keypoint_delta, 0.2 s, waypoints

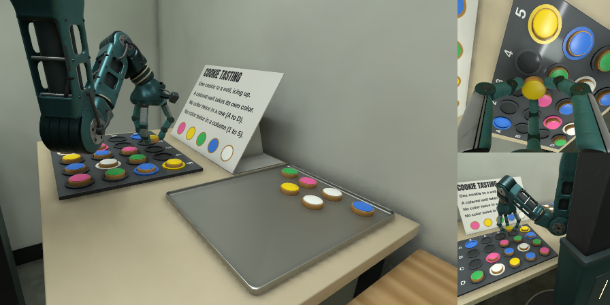R -212 224 748, 1 100 0, -87 0 -48, 40, tips 0 -28 152, 25 14 151, -24 14 152. Base. Camera 296, 2 33 94, 100 -5 0

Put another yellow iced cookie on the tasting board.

R461504527482501501515501502t500506498i492495497m510495496 B500500500
